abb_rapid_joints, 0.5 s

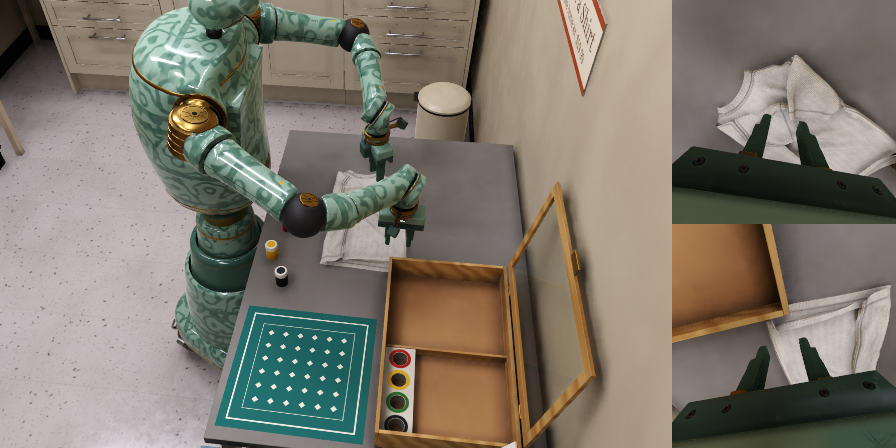R joints 83 35 -94 83 111 -89 -16, 520 -192 86, -4 8 -100, -100 1 4, 42. L joints 84 21 -99 96 104 -94 133, 448 61 88, 2 2 -100, 46 -89 0, 36. Torso joints 351. Base. Camera 498 -1273 1261, -9 69 -72, 99 11 -1
T_ROB_R: MoveAbsJ [82.6,35.5,-94.1,82.8,111.0,-89.2,-15.5], vmax, fine, tool0;
T_ROB_R: g_MoveTo 42.2;
T_ROB_L: MoveAbsJ [83.7,20.8,-98.6,95.9,103.5,-94.5,133.5], vmax, fine, tool0;
T_ROB_L: g_MoveTo 36.4;
Set_torso [351.2];
Set_base [0.0,0.0,0.0];

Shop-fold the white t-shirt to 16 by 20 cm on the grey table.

T_ROB_R: MoveAbsJ [83.0,33.6,-95.0,79.1,110.3,-87.0,-18.1], vmax, fine, tool0;
T_ROB_R: g_MoveTo 42.1;
T_ROB_L: MoveAbsJ [83.9,20.2,-98.8,95.0,103.4,-94.3,136.0], vmax, fine, tool0;
T_ROB_L: g_MoveTo 36.3;
Set_torso [352.2];
